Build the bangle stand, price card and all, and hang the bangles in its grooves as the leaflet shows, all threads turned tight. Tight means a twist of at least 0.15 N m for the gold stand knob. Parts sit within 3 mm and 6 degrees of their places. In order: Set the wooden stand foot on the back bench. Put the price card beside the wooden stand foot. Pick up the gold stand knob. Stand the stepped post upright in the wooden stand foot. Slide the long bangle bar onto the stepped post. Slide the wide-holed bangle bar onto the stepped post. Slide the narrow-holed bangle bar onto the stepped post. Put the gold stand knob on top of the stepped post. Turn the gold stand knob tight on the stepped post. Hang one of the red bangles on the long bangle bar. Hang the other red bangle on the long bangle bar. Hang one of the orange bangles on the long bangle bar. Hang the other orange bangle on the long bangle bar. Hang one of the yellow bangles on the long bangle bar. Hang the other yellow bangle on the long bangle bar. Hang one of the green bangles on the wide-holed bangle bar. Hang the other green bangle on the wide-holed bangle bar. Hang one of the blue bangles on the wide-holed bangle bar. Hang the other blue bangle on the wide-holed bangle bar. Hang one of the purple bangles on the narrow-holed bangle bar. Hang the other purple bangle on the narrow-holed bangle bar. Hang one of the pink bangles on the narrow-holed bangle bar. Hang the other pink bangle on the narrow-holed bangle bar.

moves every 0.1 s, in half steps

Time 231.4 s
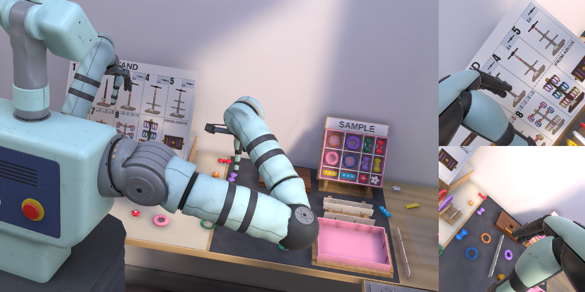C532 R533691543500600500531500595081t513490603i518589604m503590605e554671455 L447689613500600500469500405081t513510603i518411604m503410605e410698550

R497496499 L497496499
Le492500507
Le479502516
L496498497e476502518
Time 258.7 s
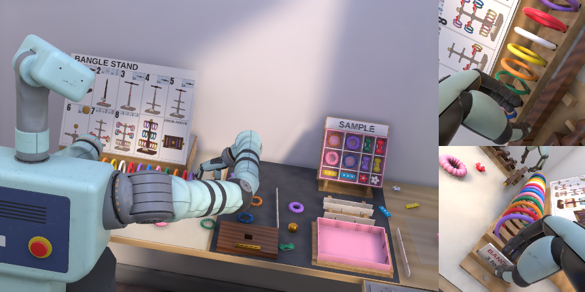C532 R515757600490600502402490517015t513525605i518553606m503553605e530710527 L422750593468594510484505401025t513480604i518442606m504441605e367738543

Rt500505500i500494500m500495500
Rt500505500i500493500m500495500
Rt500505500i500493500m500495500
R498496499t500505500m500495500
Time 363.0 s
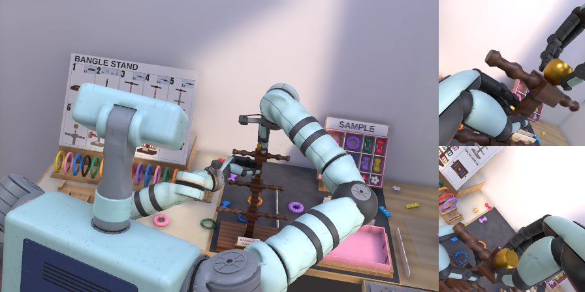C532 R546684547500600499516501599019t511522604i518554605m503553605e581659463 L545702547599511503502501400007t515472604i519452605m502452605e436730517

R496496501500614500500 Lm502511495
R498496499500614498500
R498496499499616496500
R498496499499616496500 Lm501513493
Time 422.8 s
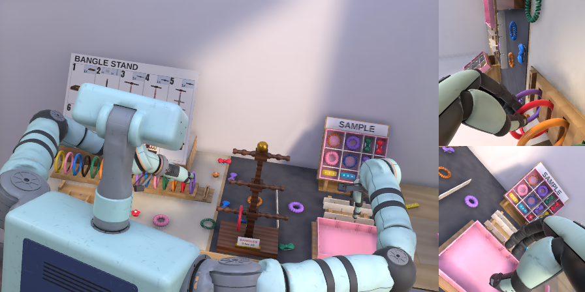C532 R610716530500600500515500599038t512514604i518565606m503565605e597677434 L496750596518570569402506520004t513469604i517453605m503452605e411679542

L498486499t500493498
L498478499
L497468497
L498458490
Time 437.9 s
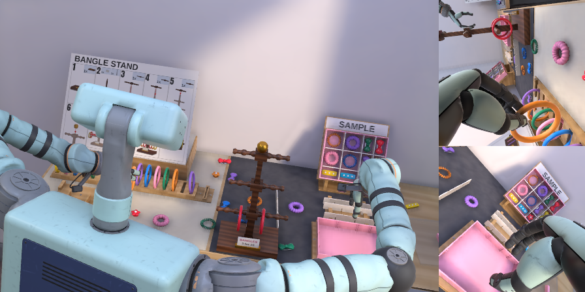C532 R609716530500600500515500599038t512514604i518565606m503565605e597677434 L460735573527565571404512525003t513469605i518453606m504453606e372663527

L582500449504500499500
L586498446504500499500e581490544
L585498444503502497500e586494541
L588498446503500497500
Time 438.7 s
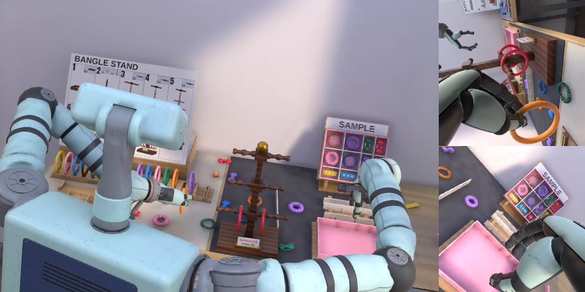C532 R610716530500600500515500599038t512514604i518565606m503565605e597677434 L499735550528562574404512526003t513469605i518453606m504453605e410663541

L586496456e596516503
L581496468e588512497
L575498480e579510493
L573496488e570508491
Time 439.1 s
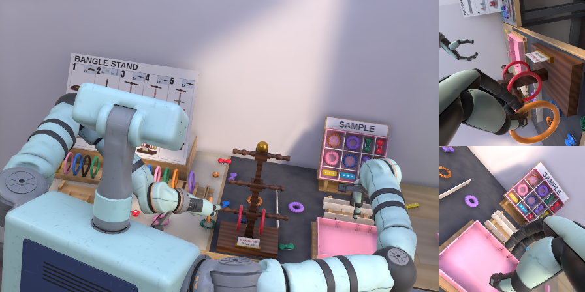C532 R610716530500600500515500599038t512514604i518565606m503565605e597677434 L518736543528561575404512526003t513469605i518453606m504453605e430665541

L566498492e561510489
L556504493e554514487
L537502493
L514500497
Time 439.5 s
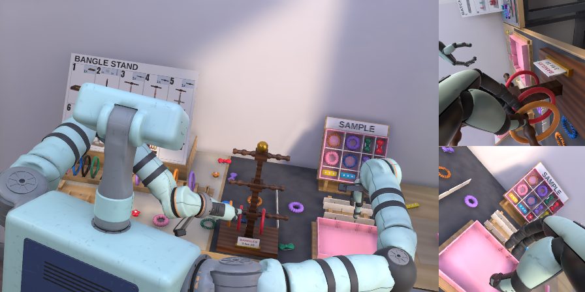C532 R610716530500600500515500599038t512514604i518565606m503565605e597677434 L530737542528561575404512526003t513469605i518453606m504453605e441667538

hold
L496498499
L496498499
L496500499502502500500
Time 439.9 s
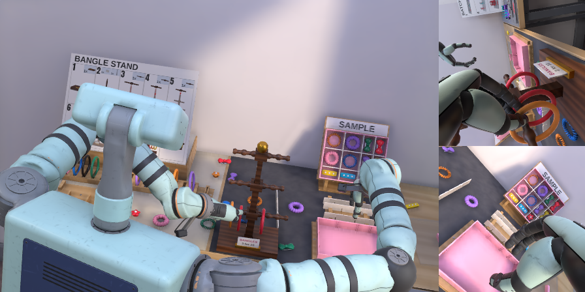C532 R610716530500600500515500599038t512514604i518565606m503565605e597677434 L531737542528561574404512526003t513469605i518453606m504453605e441668538

L494504499502506501500
L492508500500508502500
L494506499m500503499
L498504499t500495499i500503499m500502499
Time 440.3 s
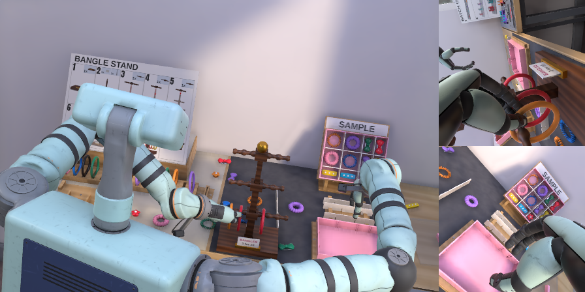C532 R610716530500600500515500599038t512514604i518565606m503565605e597677434 L530739542531560574405511530003t513469605i518453606m504453605e440669538

Lt500501500i500501500m500501500
Li500499500m500499500
Lt500501500i500498500m500498500
Lt500501500i500497500m500497500
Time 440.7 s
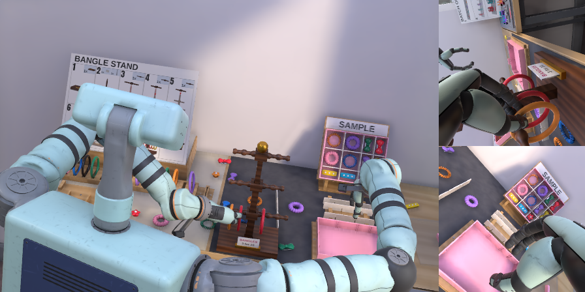C532 R610716530500600500515500599038t512514604i518565606m503565605e597677434 L531739542531560574405511530007t512471605i518452606m503452606e440669538

Lt500502500i500497500m500497500
Lt500503500i500497500
Li500499500
Lt500501500
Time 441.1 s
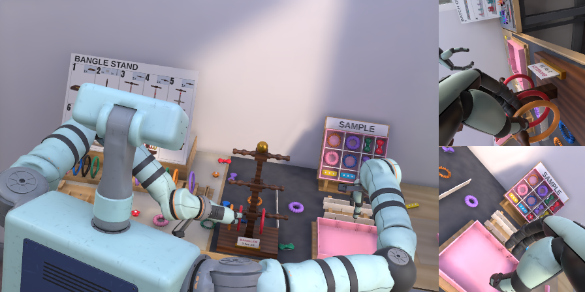C532 R610716530500600500515500599038t512514604i518565606m503565605e597677434 L530739542531560574405511530012t512473605i518448606m503449606e440669538

Lt500500499
hold
hold
hold
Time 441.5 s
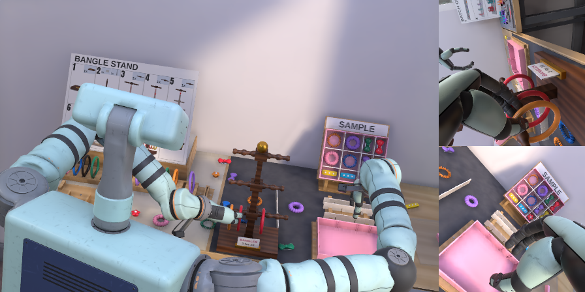C532 R610716530500600500515500599038t512514604i518565606m503565605e597677434 L530739542531560574405511530012t512473604i518449606m503449606e440669538

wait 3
L496496499
L494496499
hold
hold
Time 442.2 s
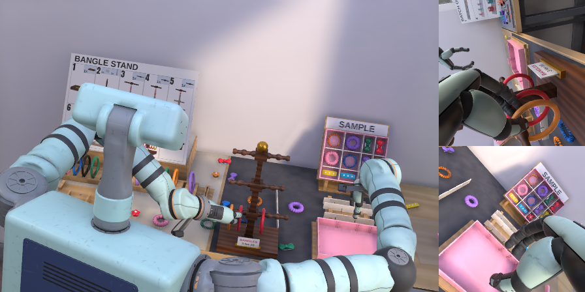C532 R610716530500600500515500599038t512514604i518565606m503565605e597677434 L530739542531560574405511530012t512473604i518449606m503449606e440669539

hold
L497480478
L486466460
L455470468498498500500e478472503
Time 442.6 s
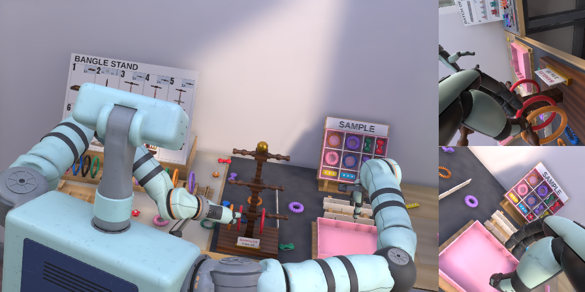C532 R610716530500600500515500599038t512514604i518565606m503565605e597677434 L528735537531560574405511530012t512473604i518449606m503449606e439667538

L424480484497496503500
L408488502497496503500
L404496521495496503500e416484510
L417502547495496505500e420482503
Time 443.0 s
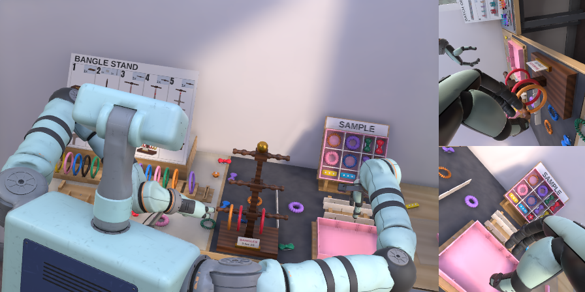C532 R610716530500600500515500599038t512514604i518565606m503565605e597677434 L509734539527564572404510527012t512473604i518449606m503449606e425662541

L435504569495496505500e428486499
L446506583497496503500e437490497
L456508589497496503500
L461506592497496503500
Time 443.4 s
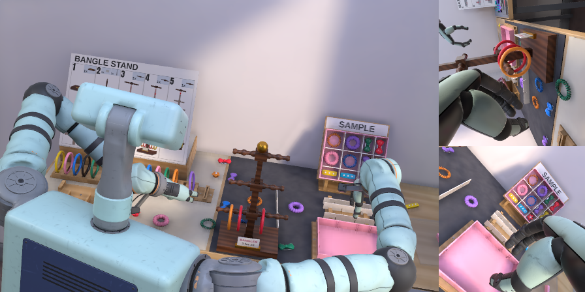C532 R610716530500600500515500599038t512514604i518565606m503565605e597677434 L498736558524566571403508525012t512473604i518449606m503449606e410659540

L458508590497496503500
L458506590497496503500
L460506590497496503500
L464508589497496503500
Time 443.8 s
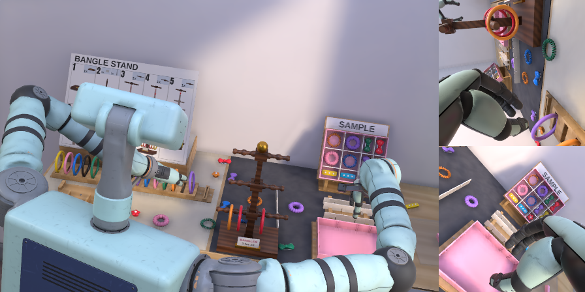C532 R610716530500600500515500599038t512514604i518565606m503565605e597677434 L490738579520569570403507522012t512473604i518449606m503449606e403662540

L469514584497496503500
L483526566
L497534546
L502522524
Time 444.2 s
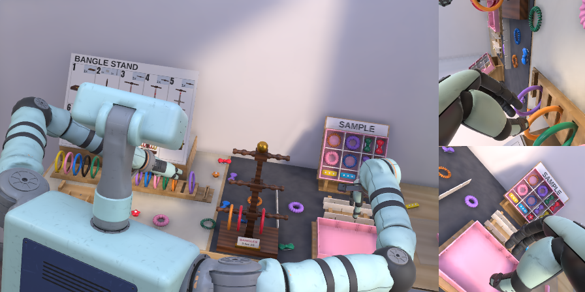C532 R610716531500600500515500599038t512514604i518565606m503565605e597677434 L487745592518570569402506520012t512473604i518449606m503449606e403670541

hold
L499496496
hold
hold
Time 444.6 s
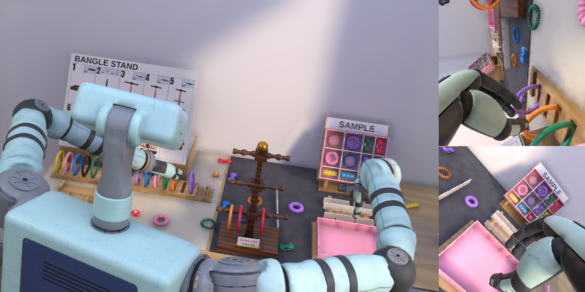C532 R610716530500600500515500599038t512514604i518565606m503565605e597677434 L487745592518570569402506520012t512473604i518449606m503449606e403671541

hold
hold
L502496500
hold
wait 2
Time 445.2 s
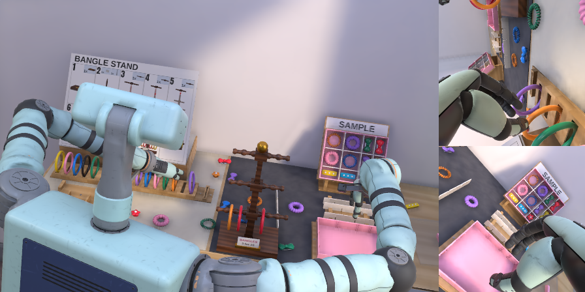C532 R610716530500600500515500599038t512514604i518565606m503565605e597677434 L488745592518570569402506520012t512473604i518449606m503449606e403672541

L503514512498498500500
L508528525
L505522519500498500500
L500508508
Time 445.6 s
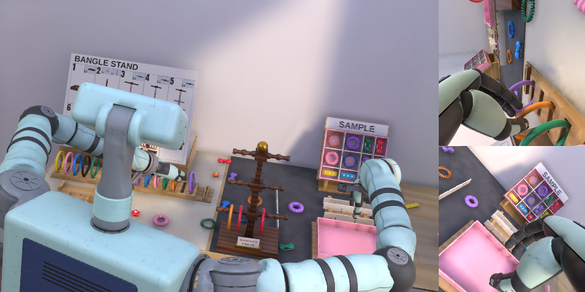C532 R610716531500600500515500599038t512514604i518565606m503565605e597677434 L489750596517571568402506519012t512473604i518449606m503449606e406677542

hold
L500496498
Lt500498500i500504499m500504499
Lt500495500i500506499m500506499
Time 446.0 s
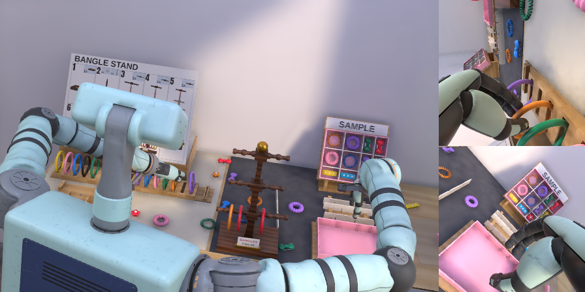C532 R610716530500600500515500599038t512514604i518565606m503565605e597677434 L489750597517571569402506519011t512473604i518450606m503450606e406677542

Li500506500m500506500
Lt500496500i500504500m500505500
Lt501497499i499501499m500500499
Lt501492497i499503498m500501498
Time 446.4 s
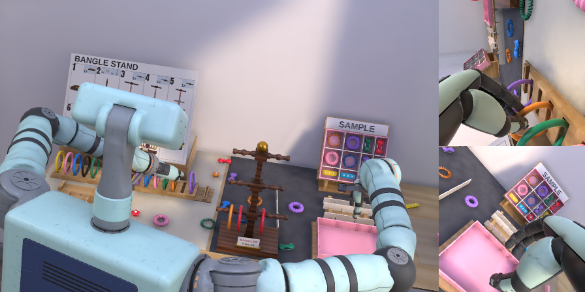C532 R610716530500600500515500599038t512514604i518565606m503565605e597677434 L489750597517571569402506519005t512471605i518454606m503454606e406677542

hold
Li500505499m500503499
L500492498
L498486499
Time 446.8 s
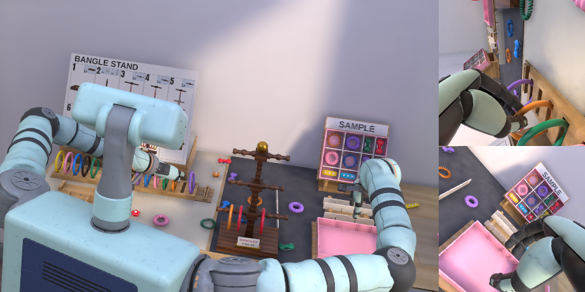C532 R610716530500600500515500599038t512514604i518565606m503565605e597677434 L489750597517571569402506519004t513470604i518453606m503453605e406677542

L498480499
L499468496
L498458490
L495454470
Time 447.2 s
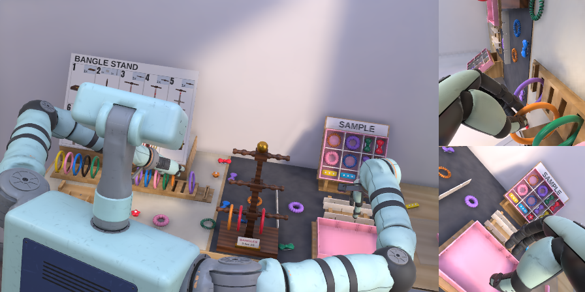C532 R610716530500600500515500599038t512514604i518565606m503565605e597677434 L489744596517570569402506519004t513470604i518454606m503454605e406671541

L492456450
L492458440e494442491
L490464443
L493478465
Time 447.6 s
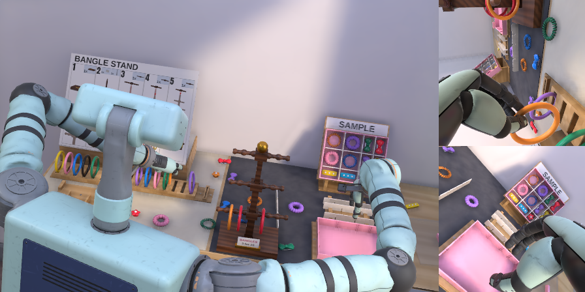C532 R610716530500600500515500599038t512514604i518565606m503565605e597677434 L487735584517570569402506519004t513470604i518454606m503454605e403659539

hold
hold
hold
L512494456500502500500
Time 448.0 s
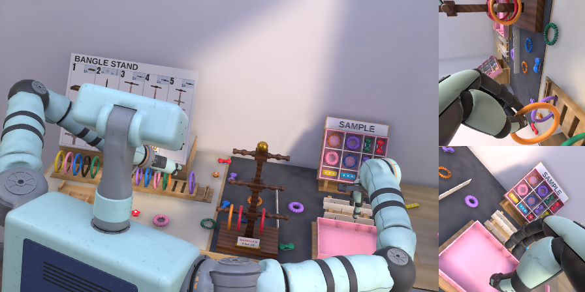C532 R610716531500600500515500599038t512514604i518565606m503565605e597677434 L487735583517571569402506519004t513470604i518454606m503454605e402657539

L526490413501504498500
L531490398501504496500
L531492400499504496500
L532494402499506496500e534496504
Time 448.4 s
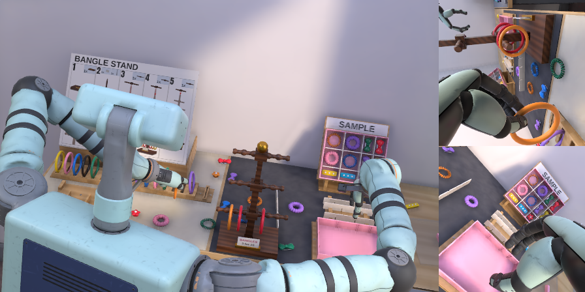C532 R610716530500600500515500599038t512514604i518565606m503565605e597677434 L493733563521570568403508521004t513470604i518454606m503454605e406655539

L532494402501506496500t499494499i499505498e538496505
L531492400501504496500
L531492400501504496500
L532494402501506496500e555512507
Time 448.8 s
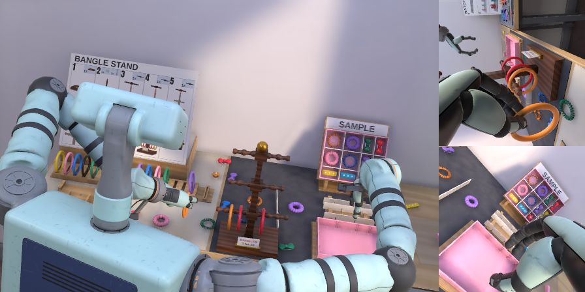C532 R610716530500600500515500599038t512514604i518565606m503565605e597677434 L500732541525569568404511525004t511471605i517454605m503453605e415656540

L537494407
L555494423500504498500t501492498
L576492438501504498500e590514490
L589496458e596512481
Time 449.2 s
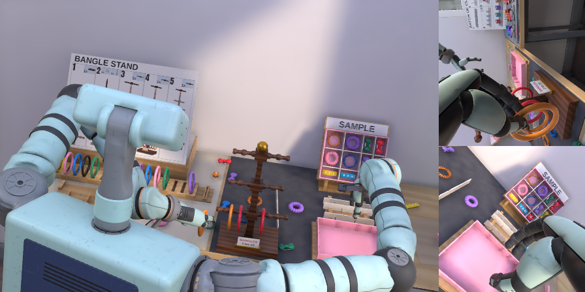C532 R610716531500600500515500599038t512514604i518565606m503565605e597677434 L513731524528568568405512528004t512470605i517454605m503453605e433659539

L597498476e591508476
L600498486502500500500e586510471
L600498488e580510466
L600496488501502498500e577512461
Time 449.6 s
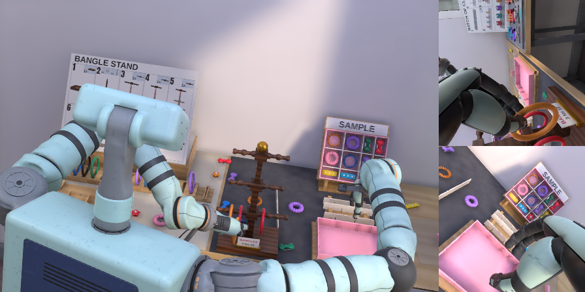C532 R610716530500600500515500599038t512514604i518565606m503565605e597677434 L535732519528567569405511528004t512470605i517454605m503453605e453660532

L600496488503502497500e574514457
L600496488e575518451
L600496488e568520448
L600494490501502498500e566524443
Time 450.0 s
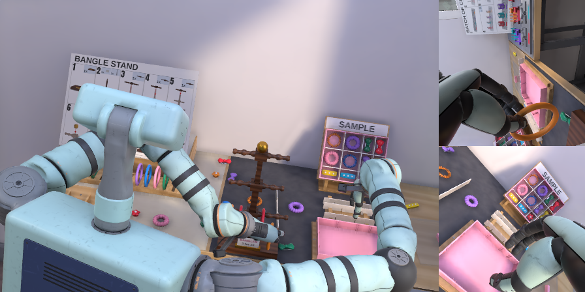C532 R610716530500600500515500599038t512514604i518565606m503565605e597677434 L555732516528566569405511528004t512470605i517454605m503453605e469663521

L598496497503502497500
L579502522
L556506552e522552480
L531508575e504548499
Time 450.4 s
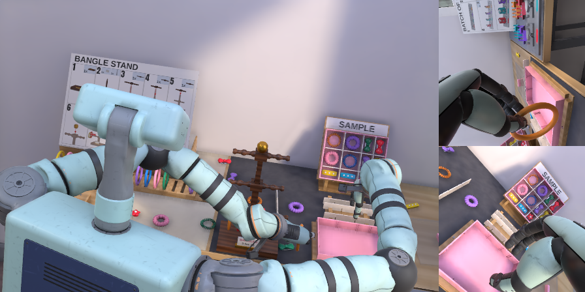C532 R610716530500600500515500599038t512514604i518565606m503565605e597677435 L576733520529565570405511528004t512470605i517454605m503453605e478671511

L508510583
L485506574
L462504557502500500500
L441500535
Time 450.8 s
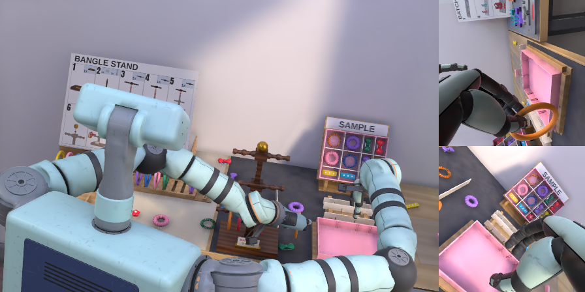C532 R610716530500600500515500599038t512514604i518565606m503565605e597677434 L575736535529565570405512529004t512470605i517454605m503453605e474675516

L428498518
L432502508
L446506505e464498529
L467506502e482500513
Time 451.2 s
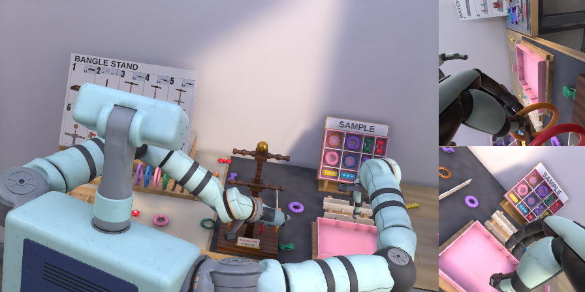C532 R610716530500600500515500599038t512514604i518565606m503565605e597677434 L561737538530565570405512529004t512470605i517454605m503453605e463673527

Le497502503
hold
hold
hold
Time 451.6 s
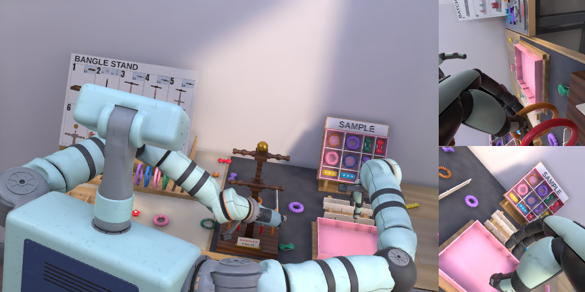C532 R610716530500600500515500599038t512514604i518565606m503565605e597677434 L560738538529565570405512529004t512470605i517454605m503453605e462673527

hold
L494496499
hold
L496496501
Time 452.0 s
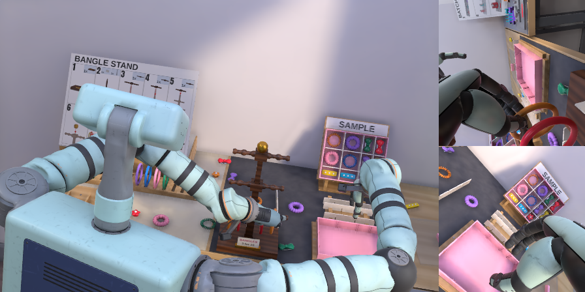C532 R610716530500600500515500599038t512514604i518565606m503565605e597677434 L560737538529565570405512529004t512470605i517454605m503453605e462673527

hold
hold
hold
L499498496500484502500
L501500496501472504500
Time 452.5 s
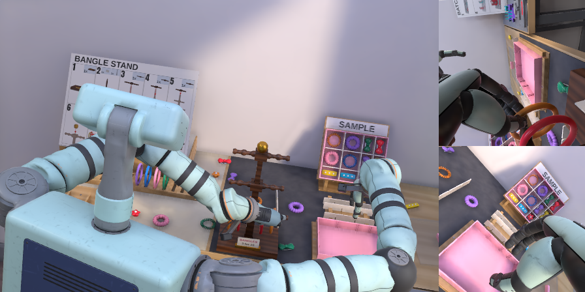C532 R610716530500600500515500599038t512514604i518565606m503565605e597677434 L560738539525565572404511524004t512470605i517454605m503453605e463673526

L501502496500480502500
L499504496t501495498i500503499m500502499
Lt500498500i500501500m500501500
Lt500501500i500499500m500499500
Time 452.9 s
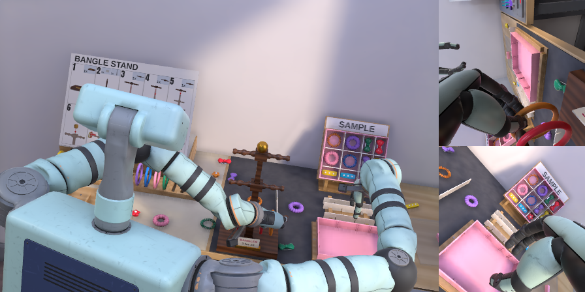C532 R610716530500600500515500599038t512514604i518565606m503565605e597677434 L560739538518565574402510515005t512471605i518454606m503453605e466675524

Lt500501500i500499500
Lt500502500i500498500m500498500
Lt500502500i500497500m500497500
Lt500503500m500497500
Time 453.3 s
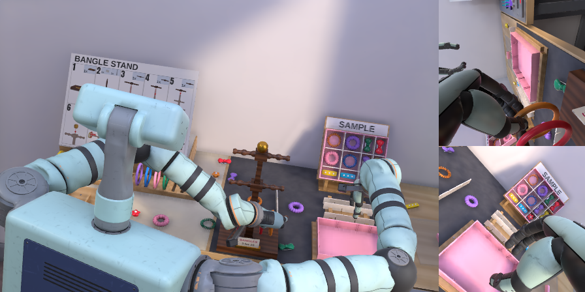C532 R610716530500600500515500599038t512514604i518565606m503565605e597677434 L560739538518565574402510516009t511473605i518452606m503451606e466675524

Lt501501500i500497500
L496496499t501500500
Lt501499500
hold
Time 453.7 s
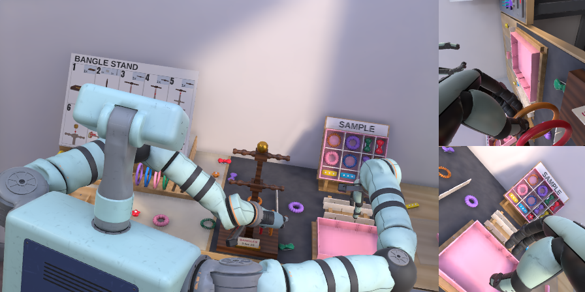C532 R610716530500600500515500599038t512514604i518565606m503565605e597677434 L560739538518565574402510516012t512474605i518449606m503449606e466675524

hold
hold
L494478477
L482462459500502500500m501499500e495468503
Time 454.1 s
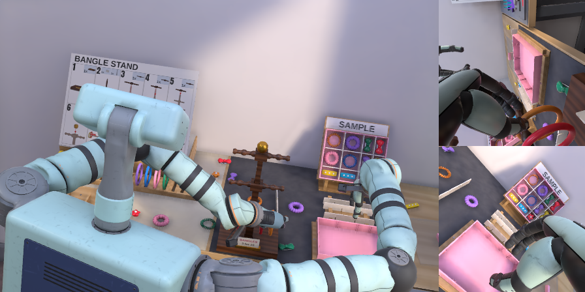C532 R610716530500600500515500599038t512514604i518565606m503565605e597677434 L559736535519565574402510516012t512473605i518449606m503449606e466673525

L444472474499510494500e454472532
L409488498495520489500
L390500514493522487500
L385508520493524487500e372516556
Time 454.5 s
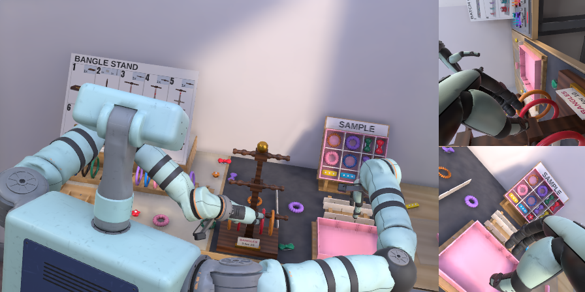C532 R610716530500600500515500599038t512514604i518565606m503565605e597677434 L540734535534565568406519529013t512473605i518449606m504448606e448670535

L387508519493524487500e366518543
L387508519493522489500e361524528
L388508521494520491500e359526514
L389506527496516491500e364524500
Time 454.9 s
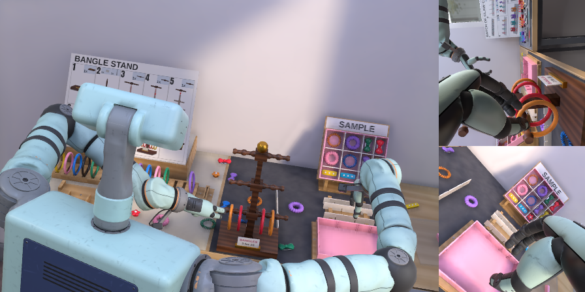C532 R610716530500600500515500599038t512514604i518565606m503565605e597677434 L517736539549565558414528542013t512473605i518449606m504448606e418674542

L391506535497510497500
L397504542
L400502545499498502500
L400502547499494504500
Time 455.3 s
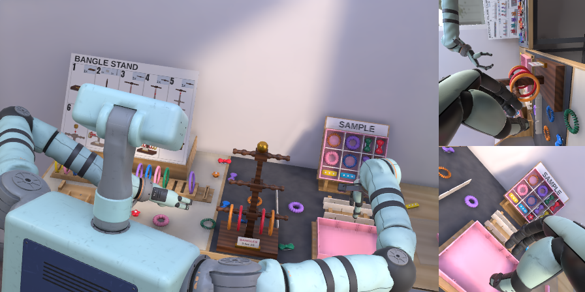C532 R610716530500600500515500599038t512514604i518565606m503565605e597677434 L497737548550565556415528544013t512473605i518449606m504448606e392676538

L400500547501492506500
L400500547501494506500
L404500546501494504500
L404502546501494504500
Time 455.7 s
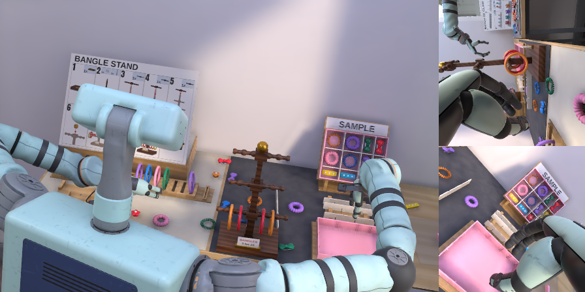C532 R610716530500600500515500599038t512514604i518565606m503565605e597677434 L473737560545567559411524539013t512473605i518449606m504448606e373677529

L404502546501494506500
L402500546501494506500
L402498546501494504500e448548441
L402500547503492503500e461536450
